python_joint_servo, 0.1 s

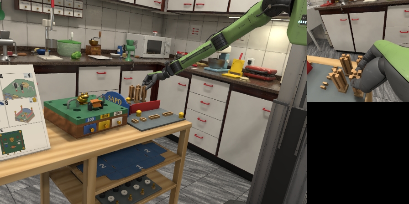R joints -20 56 49 -2 133, 318 -719 900, 64 4 -77, 7 -100 0, 6, tips 15 32 124, 16 61 125, 7 44 66, -10 41 57. Torso joints 864. Base. Camera 1208 372 1225, -64 -72 -28, -76 63 12
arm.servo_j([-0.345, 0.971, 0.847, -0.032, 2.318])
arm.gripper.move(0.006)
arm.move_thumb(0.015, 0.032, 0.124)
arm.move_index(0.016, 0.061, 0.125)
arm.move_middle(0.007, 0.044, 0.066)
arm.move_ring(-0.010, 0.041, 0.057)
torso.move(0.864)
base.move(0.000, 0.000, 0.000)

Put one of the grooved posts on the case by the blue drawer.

arm.servo_j([-0.457, 1.051, 0.965, -0.090, 2.440])
arm.gripper.move(0.000)
arm.move_thumb(0.019, 0.061, 0.112)
arm.move_index(0.021, 0.034, 0.112)
arm.move_middle(0.007, 0.044, 0.063)
arm.move_ring(-0.010, 0.042, 0.056)
